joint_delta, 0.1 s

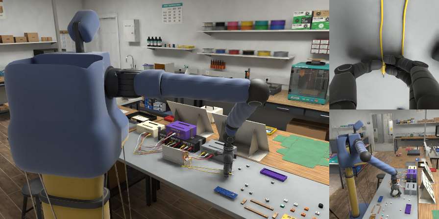R joints 83 93 -122 106 -48 -11 105, 421 -731 6, 7 -1 -100, 99 -11 7, 2, tips 0 -15 158, 15 6 160, -15 14 160. Torso joints 905. Base. Camera -1071 -642 890, 93 19 -30, 20 -98 -1

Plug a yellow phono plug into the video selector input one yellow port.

R504507510507485499501498t500501500i500498499m500498499 B500500500
